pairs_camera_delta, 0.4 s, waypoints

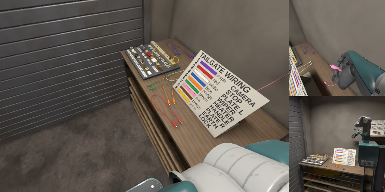R 602 -207 456, -40 28 87, 60 -64 48, 2, tips 19 34 106, 19 57 108, 6 46 63, -10 43 55, -22 42 50. Base. Head -25 52. Camera 1533, 0 -62 -79

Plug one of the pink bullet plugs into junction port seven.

position x=+0 y=-22 z=-28 rotation rx=+0.4 ry=-0.1 rz=-0.1 grip=-1 thumb thumb_x=+1 thumb_y=+6 thumb_z=-2 index index_x=+1 index_y=-8 index_z=-5 middle middle_x=+0 middle_y=+0 middle_z=+0 ring ring_x=-1 ring_y=-1 ring_z=+1 little little_x=+0 little_y=+0 little_z=+0 | base forward=+0 left=+0 turn_left=+0.0 | head pan=+0.1 tilt=+0.0
